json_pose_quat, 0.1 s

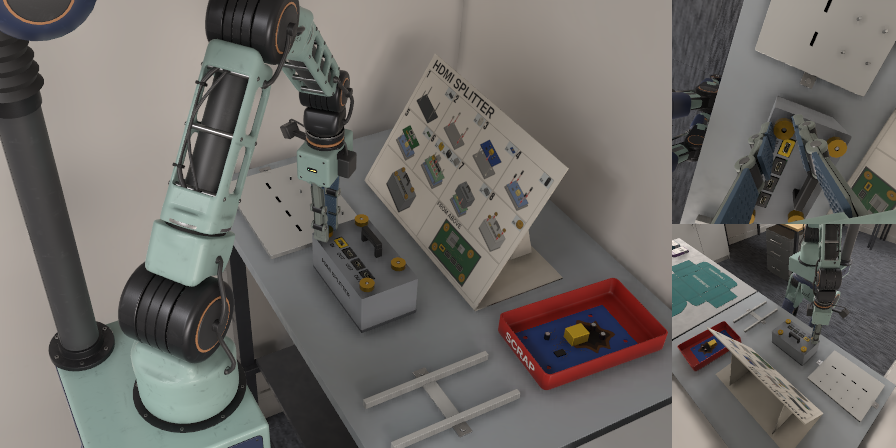R 385 314 962, 0 1 -100, 80 61 1, 25. Base. Camera -137 -770 1970, 34 69 -64, 89 -45 0
{"arm": {"position": [0.385, 0.314, 0.962], "rotation": [0.001, -0.444, -0.896, -0.004], "gripper": 0.025}, "base": [0.000, 0.000, 0.000]}

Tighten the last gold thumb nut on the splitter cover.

{"arm": {"position": [0.386, 0.314, 0.962], "rotation": [0.000, -0.644, -0.765, -0.004], "gripper": 0.035}}
